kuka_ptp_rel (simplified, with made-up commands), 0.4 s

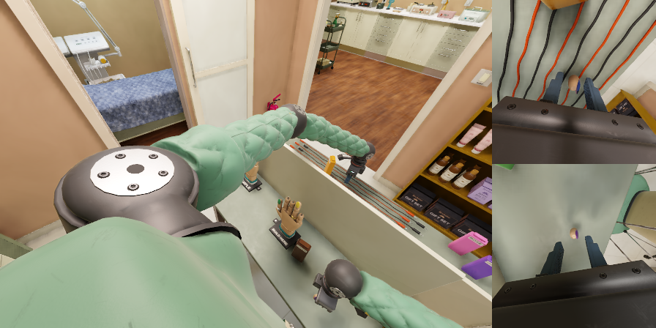R joints 58 27 -108 125 -133 83 -5, 395 24 893, 0 0 -100, -94 -35 0, 40. L joints 72 23 -109 47 95 -60 131, 972 276 835, 0 0 -100, 96 27 0, 38. Torso joints 916. Base. Head 53 46. Camera 116 66 1676, 41 55 -72, 80 -60 -1

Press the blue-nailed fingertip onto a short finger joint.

L: PTP_REL {A1 0.00, A2 0.03, A3 0.05, A4 0.04, A5 0.02, A6 -0.06, A7 -0.27}
L: GRIP(0.2)
